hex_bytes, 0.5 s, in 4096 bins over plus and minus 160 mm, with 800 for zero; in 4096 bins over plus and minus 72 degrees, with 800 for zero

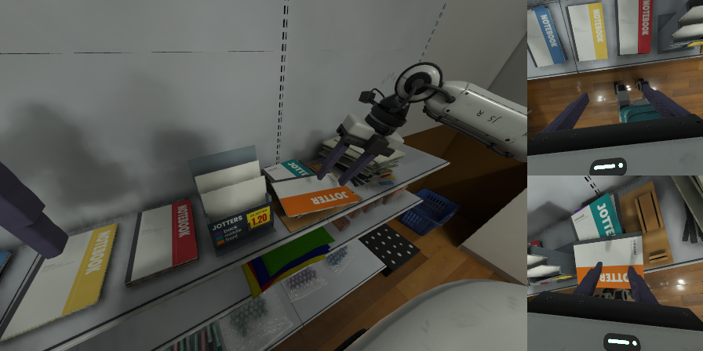R 190 293 391, -33 93 14, 94 33 4, 60. L -270 153 68, 0 100 0, 88 0 47, 128. Base. Head -28 36. Camera 417, 0 59 81, 100 0 0

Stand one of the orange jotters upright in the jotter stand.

820A8E738ABD97997CE08800800800800800800000800800800800800
